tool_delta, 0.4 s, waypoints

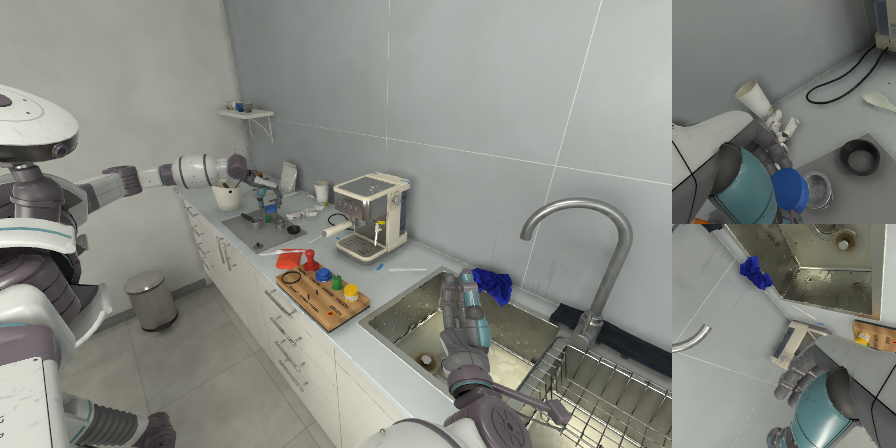R 219 372 466, 9 -70 70, 3 71 71, 36, tips 21 30 153, 34 86 155, 9 86 155. L -348 574 1357, 0 100 1, -72 1 -70, 51, tips 21 -22 153, 34 -92 155, 9 -93 154. Base. Camera 696, -2 45 89, 100 5 0

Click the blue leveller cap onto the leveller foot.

R500500500t500500500m500500500 L657539457500501524485t501478496i499511498m500511497 B500500500
